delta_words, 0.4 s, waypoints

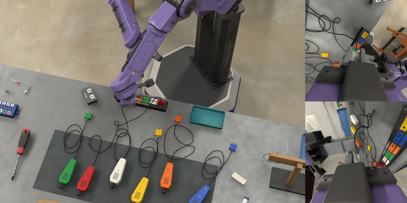R -90 1640 961, 5 32 -95, 1 95 32, 20. L -122 1638 945, 2 94 34, -12 -33 94, 24. Camera 1755, -2 87 49, 100 2 0

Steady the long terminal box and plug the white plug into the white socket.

R left 1 near 2 close 20 L right 0 tipaway 0 close 24
